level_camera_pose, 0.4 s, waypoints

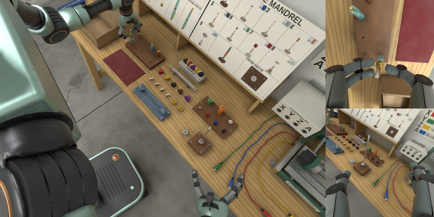R 209 732 116, 34 36 87, 90 -38 -19, 126, tips 0 -75 146, 12 74 147, -12 74 147. L -127 838 823, 3 100 6, -75 6 -65, 20, tips 0 19 129, 12 -18 131, -12 -18 130. Base. Camera 927, 4 90 44, 100 -4 0
R552683279534536587590462481126t500500500i500500500m500500500 L468710456503600506425506435020t500500500i500500500m500500500 B500500500

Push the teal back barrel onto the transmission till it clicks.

R552683279534536587590461481126 L476701453502600504425504434024t500502500i500498500m500498500
